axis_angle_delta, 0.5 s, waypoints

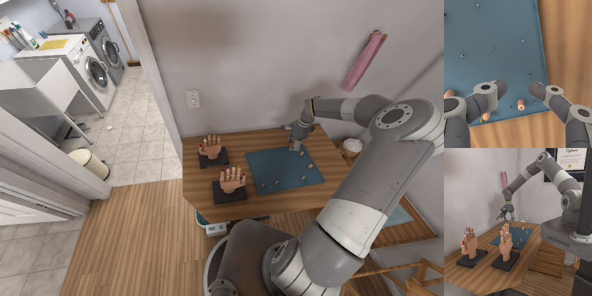R 684 1 130, 3 1 -100, 97 25 3, 27, tips 0 -26 176, 30 125 157, 0 24 178, -30 123 158. Base. Head 20 54. Camera 9 182 879, 55 20 -81, 34 -94 0

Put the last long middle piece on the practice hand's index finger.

position: 4.3 -9.6 -5.9; rotation: -0.06 -0.19 -0.98 2.9; gripper: 2.7; thumb: 0.0 0.0 0.0; index: 0.0 0.0 0.0; middle: 0.0 0.0 0.0; ring: 0.0 0.2 -0.2
base: 0.0 0.0 0.0
